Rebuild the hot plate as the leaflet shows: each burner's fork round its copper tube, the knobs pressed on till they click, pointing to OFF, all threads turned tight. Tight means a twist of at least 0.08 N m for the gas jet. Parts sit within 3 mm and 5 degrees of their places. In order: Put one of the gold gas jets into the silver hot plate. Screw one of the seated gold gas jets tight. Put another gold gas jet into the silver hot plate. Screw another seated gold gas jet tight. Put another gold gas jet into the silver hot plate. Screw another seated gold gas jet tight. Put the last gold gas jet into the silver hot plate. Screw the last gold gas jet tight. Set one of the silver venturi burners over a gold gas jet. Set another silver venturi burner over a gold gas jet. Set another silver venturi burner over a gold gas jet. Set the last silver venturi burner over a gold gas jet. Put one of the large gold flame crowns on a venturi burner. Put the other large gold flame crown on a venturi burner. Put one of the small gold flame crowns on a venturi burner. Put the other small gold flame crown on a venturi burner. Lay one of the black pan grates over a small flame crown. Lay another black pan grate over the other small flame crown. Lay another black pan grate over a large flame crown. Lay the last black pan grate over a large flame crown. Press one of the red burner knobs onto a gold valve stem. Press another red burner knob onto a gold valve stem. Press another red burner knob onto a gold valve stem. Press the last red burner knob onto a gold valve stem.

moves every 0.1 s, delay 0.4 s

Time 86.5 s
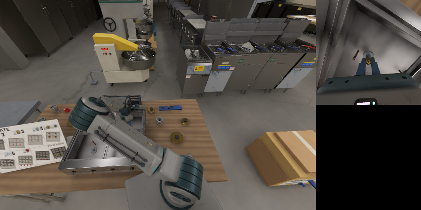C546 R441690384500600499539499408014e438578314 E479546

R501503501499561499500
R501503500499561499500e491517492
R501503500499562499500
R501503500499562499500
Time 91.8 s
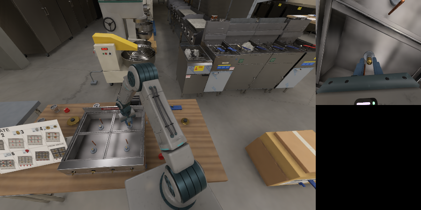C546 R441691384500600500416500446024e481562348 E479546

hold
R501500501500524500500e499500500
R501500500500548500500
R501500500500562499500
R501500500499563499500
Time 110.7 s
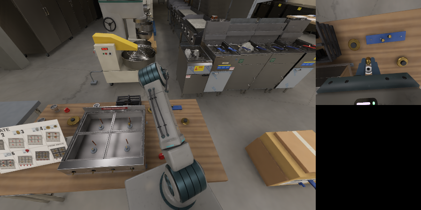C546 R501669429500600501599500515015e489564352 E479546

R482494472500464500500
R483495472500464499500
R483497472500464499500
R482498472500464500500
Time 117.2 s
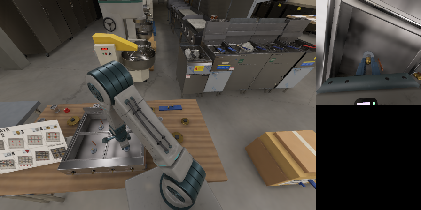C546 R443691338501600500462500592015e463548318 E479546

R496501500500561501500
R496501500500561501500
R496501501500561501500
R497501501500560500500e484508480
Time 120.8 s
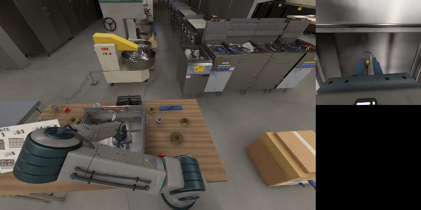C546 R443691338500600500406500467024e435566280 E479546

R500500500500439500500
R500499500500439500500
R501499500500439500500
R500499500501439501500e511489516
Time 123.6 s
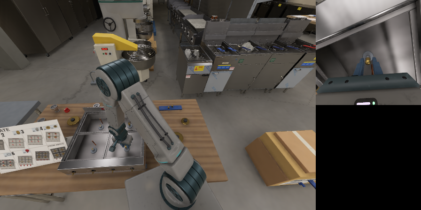C546 R443691338501600500400501501024e468549324 E479546

hold
hold
hold
hold
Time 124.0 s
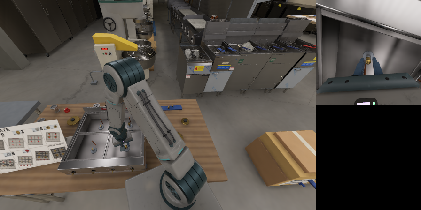C546 R443691338501600500409501459015e470549327 E479546

R499500499500500501500
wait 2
R499500499499524500500
R499500499499547500500
R499500499500561500500
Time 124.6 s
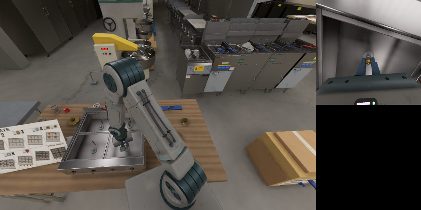C546 R443691338500600501409501459015e470549327 E479546

R498500499500562500500e486499483
R498500499500562500500
R498500499500562500500
R497500499500562500500
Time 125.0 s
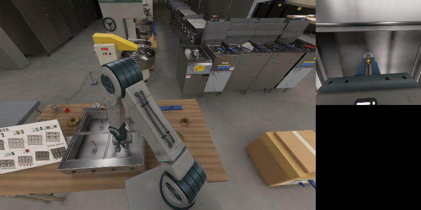C546 R443691338501600500400501508015e468549324 E479546

R497500499500562500500
R497500499500562500500
R497500499500562501500
R496500499500562501500
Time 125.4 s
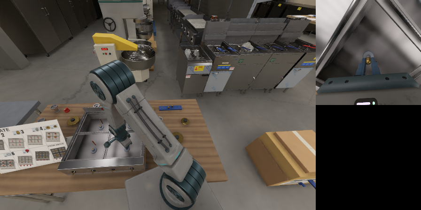C546 R443691338501600500440500580015e463548318 E479546

R496500500500562500500e486503483
R496500500500562500500e485504481
R496500500500562501500e486504481
R497500501500563501500e486505482
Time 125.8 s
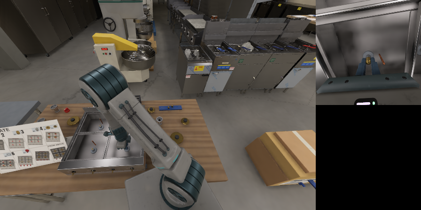C546 R443691338501600500521500598015e459549313 E479546

R497500501500563501500
R497500501501562500500
R497500501500562500500
R497500501500562500500
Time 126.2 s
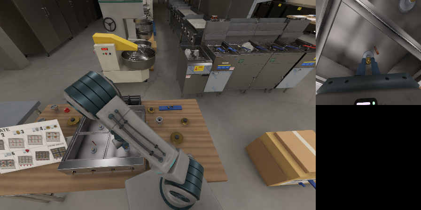C546 R443691338501600499587499549015e453551306 E479546

R497500501500562500500e485510478
R498500501501562500500
R498500501501563500500
R498500501500563500500e487512480
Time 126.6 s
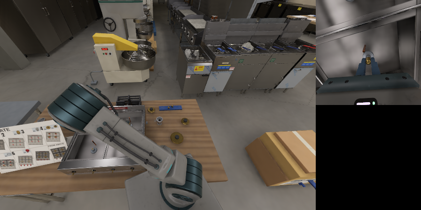C546 R443691338501600499594499467015e448554298 E479546

R498500500500562500500
R498500500500562500500
R499500500500562500500e489512484
R499500500500562500500
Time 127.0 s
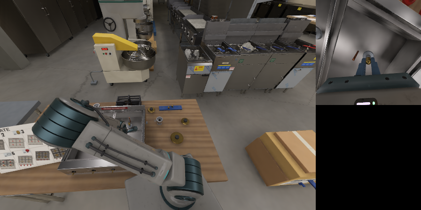C546 R443691338501600500537499407015e442558290 E479546

R499500500500562500500
R499500499500562500500e492512486
R498500499499561500500
R498500499499561500500e492512487
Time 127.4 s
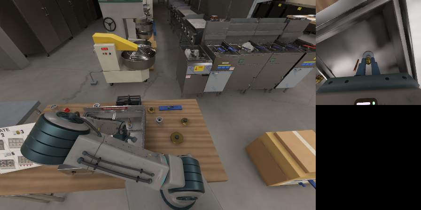C546 R443691338501600500454500411014e438563284 E479546

R498500499499558500500
R498500498500538500500
R497500498500516500500
hold
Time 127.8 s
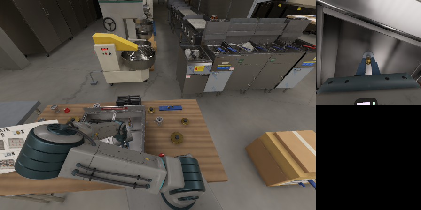C546 R443691338500600500406500465014e436566280 E479546

hold
R497500498499500501510
R497500498499500501509
R499500499500500500500
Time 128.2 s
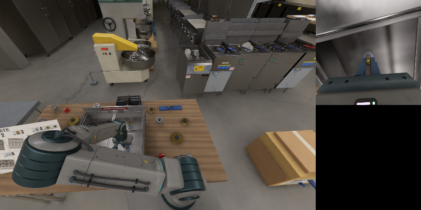C546 R443691338501600501400501509014e434568277 E479546

R501500501
R501500501500496500500
R500500501500476500500e502497503
R500500500500453500500
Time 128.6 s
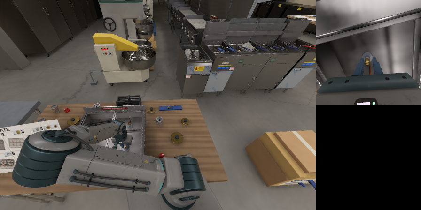C546 R443691338500600500400500509023e434568277 E479546

R500499500500439501500e505492509
R500499500500436501500
R500500500501436500500
R500500500501436500500
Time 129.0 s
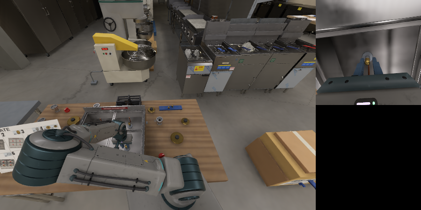C546 R443691338501600500402501478023e435567279 E479546

R501499500500436501500
R501499500500436501500e510488516
R500500500500436500500
R500500500500436500500
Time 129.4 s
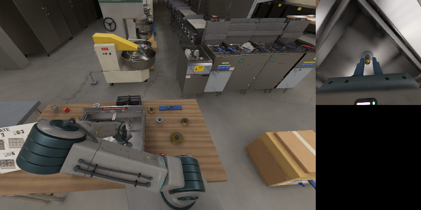C546 R443691338501600500456501410023e438563284 E479546

R500500500500437500500
R501499501500437501500
R500499500500436500500e513490518
R500499500500436500500
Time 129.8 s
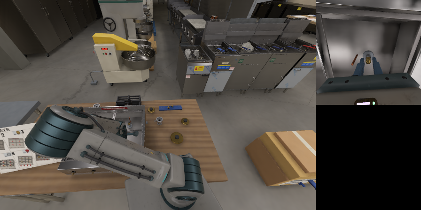C546 R443691338501600500542500409023e442558290 E479546

R500500500501436500500
R500500500500437501500
R501500500500437500500e514493520
R500500500500436500500
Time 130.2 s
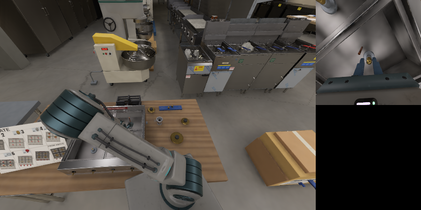C546 R443691338501600500597499475023e448554298 E479546

R500500500500436500500
R500499501500437500500
R501499501500437500500
R501500500500437500500e511498514
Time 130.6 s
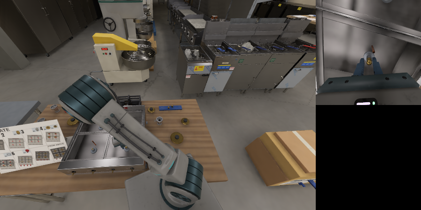C546 R443691338501600500581499559023e454550307 E479546

R501500500500437500500
R500500500500437500500
R500499500500436500500
R500500500500436501500
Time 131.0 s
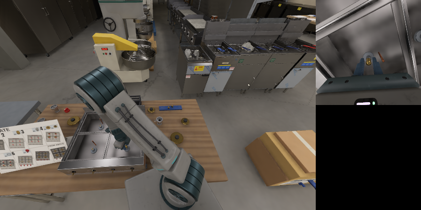C546 R443691338501600500505500600023e459549314 E479546

R500500500500437501500
R501500500500437500500
R501500500500437500500e509500511
R500500501500441500500
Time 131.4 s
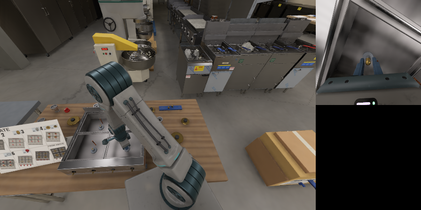C546 R443691338500600500426500567023e464548319 E479546

R500500501500462500500
R500500500500484500476
hold
hold
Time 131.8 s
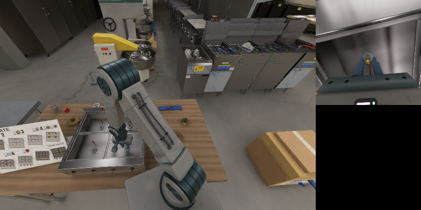C546 R443691338500600500401500487023e468549324 E479546

hold
hold
hold
R499500499500525500500
R499500499500549500500
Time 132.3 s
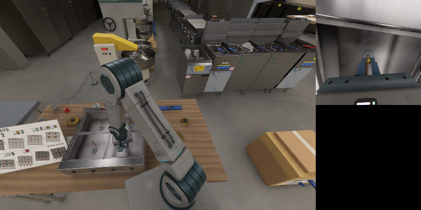C546 R443691338500600500404500472015e469549325 E479546

R499500498500562500500
R498500498500564500500
R498500498500564500500
R497500498500564500500
R497500499500564500500
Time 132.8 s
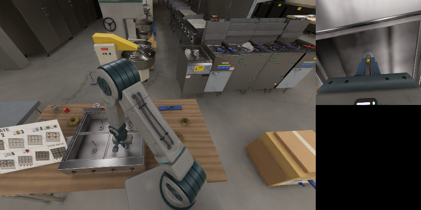C546 R443691338500600500403500524015e466549322 E479546

R497500499500564501500e487501484
R496500499500564501500
R496500499500564501500
R496500500500564501500
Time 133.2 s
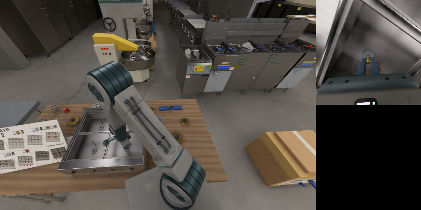C546 R443691338501600500456500590015e462549317 E479546

R496500500500564501500
R496500500500564500500
R496500501500564500500
R497500501500564501500e484507478
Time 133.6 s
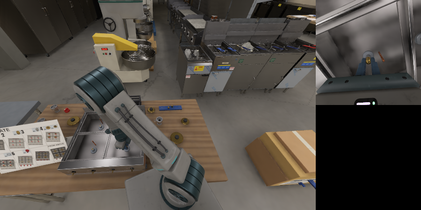C546 R443691338501600500541500591015e457550311 E479546

R497500501501564501500
R497500501501564500500
R497500501500564500500
R498500501500564500500
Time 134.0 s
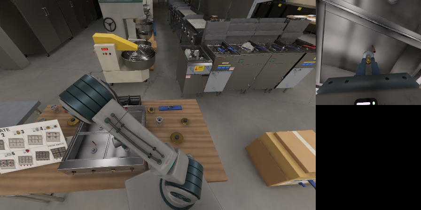C546 R443691338501600499596499528015e451552303 E479546

R498500501500564500500
R498500501500565500500e486512479
R498500501500565500500
R499500501500564500500
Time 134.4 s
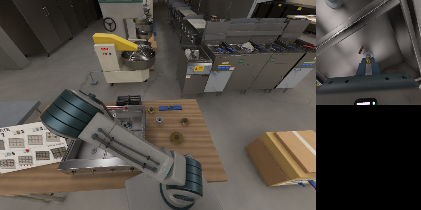C546 R443691338501600500583499444015e445555295 E479546

R499500501500564500500e489513482
R501500500500564499500
R500500499500563499500
R500501499500563500500e491512486
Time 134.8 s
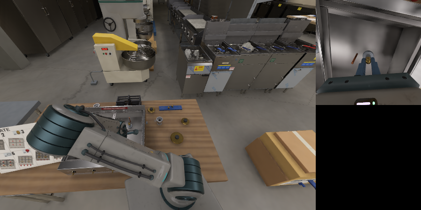C546 R443691338500600500521500402015e441559289 E479546

R500501498499564500500
R499501498499564500500e492512487
R499501498499559500500
R498501498500539500500
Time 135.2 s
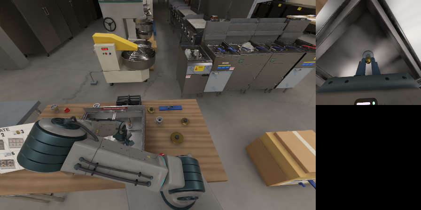C546 R443690338500600500430500429015e437564281 E479546

R497501498500517500500
hold
hold
R497501499499500501513
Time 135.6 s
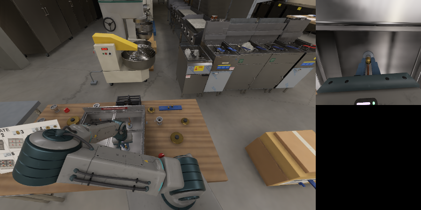C546 R443690338501600500400501496015e434568278 E479546

hold
R500500500
hold
R501498500
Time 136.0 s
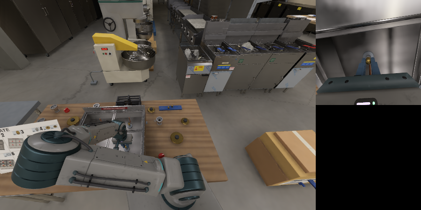C546 R443691338501600500400501500028e434568277 E479546

R500492500500498500500
R500483500500495500500
R500474500500485500500e511481491
R501469500500474500500e515477492
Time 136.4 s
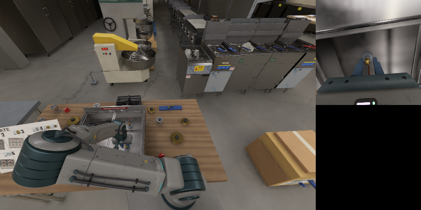C546 R443690338500600500400500500027e434568278 E479546

R500468500501467500500
R501470500500468500500
R500480500500479500500
R500492501500491500500
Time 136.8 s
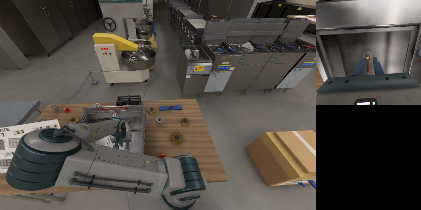C546 R443682338500600500402500480027e439561275 E479546

hold
R500500500
hold
R503488503499497499500
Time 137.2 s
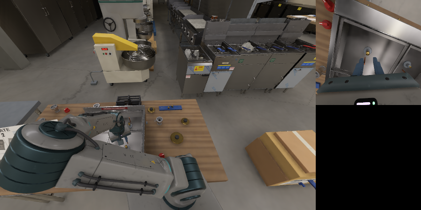C546 R443673338500600500413500452027e444554274 E479546

R507468508499492498500
R517462521497484497500
R531478536495477496500
R540499550494472495500
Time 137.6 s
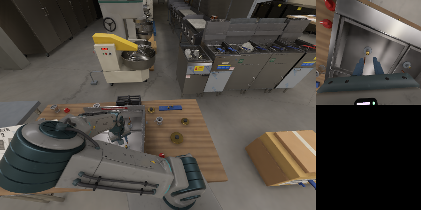C546 R443672338501600500413501450027e445553274 E479546

R542510554493471496500e497512561
R542512552493472498500e501514563
R542513551493473500500e506515563
R541515552494474502500
